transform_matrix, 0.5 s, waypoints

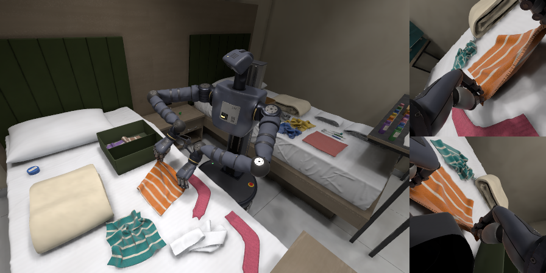R 500 -192 687, 5 -24 -97, 100 -1 6, 0, tips 14 48 122, 22 49 125, 2 51 127, -12 47 121, -28 49 109. L 521 -3 631, 6 8 -99, -99 15 -5, 0, tips 15 -37 125, 22 -52 126, 4 -51 126, -12 -47 122, -27 -48 109. Base. Camera 1055 478 1437, -68 -47 -56, -60 79 7
right matrix: 0.022 0.998 0.052 0.500 0.972 -0.009 -0.236 -0.192 -0.235 0.055 -0.970 0.687; gripper: 0.000; thumb: 0.014 0.048 0.122; index: 0.022 0.049 0.125; middle: 0.002 0.051 0.127; ring: -0.012 0.047 0.121; little: -0.028 0.049 0.109
left matrix: -0.145 -0.988 0.059 0.521 -0.985 0.149 0.081 -0.003 -0.089 -0.046 -0.995 0.631; gripper: 0.000; thumb: 0.015 -0.037 0.125; index: 0.022 -0.052 0.126; middle: 0.004 -0.051 0.126; ring: -0.012 -0.047 0.122; little: -0.027 -0.048 0.109
base: 0.000 0.000 0.000

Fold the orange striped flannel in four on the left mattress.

right matrix: 0.008 0.997 0.071 0.522 0.984 0.005 -0.176 -0.182 -0.176 0.071 -0.982 0.706; thumb: 0.021 0.082 0.101; index: 0.018 0.025 0.113; middle: 0.005 0.036 0.119
left matrix: -0.256 -0.961 0.105 0.552 -0.958 0.266 0.102 0.016 -0.126 -0.074 -0.989 0.685; thumb: 0.021 -0.079 0.101; index: 0.019 -0.028 0.114; middle: 0.005 -0.037 0.118; little: -0.028 -0.049 0.109
